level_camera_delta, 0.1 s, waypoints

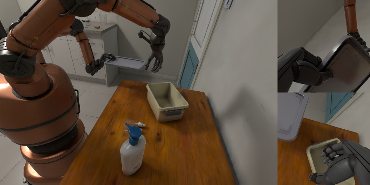R 76 305 633, -40 89 -21, 66 44 61, 37, tips 13 13 105, 17 67 106, 4 58 103, -11 60 101. L -146 352 831, 95 0 -32, 0 100 0, 0, tips 13 -33 104, 18 -43 106, 3 -43 104, -10 -42 102. Camera 537, 4 59 81, 100 -6 0

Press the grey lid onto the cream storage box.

R500501501500500500521t500477499i496521498m502478461r502473459 L500500501499500500500t501473486i499519491m501504498r500503498
